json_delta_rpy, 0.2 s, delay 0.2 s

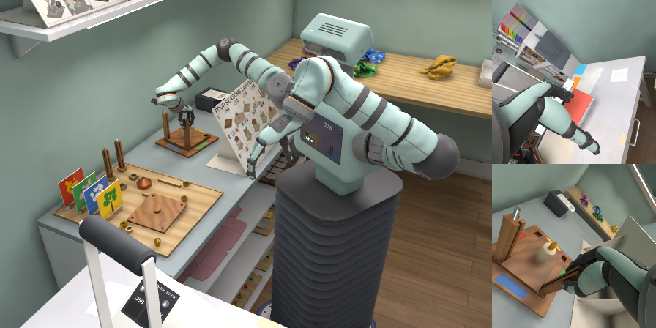R 236 -628 130, 0 0 -100, -96 -29 1, 13, tips 13 27 104, 21 52 105, 6 53 105. L 471 260 512, 0 0 -100, -100 0 0, 81, tips 13 10 103, 18 -89 104, 3 -90 105. Base. Camera 950 887 1036, -46 -69 -55, -83 55 0

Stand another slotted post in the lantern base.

{"right": {"position": {"x": -0.1, "y": 0.0, "z": -6.4}, "grip": 0.00}}
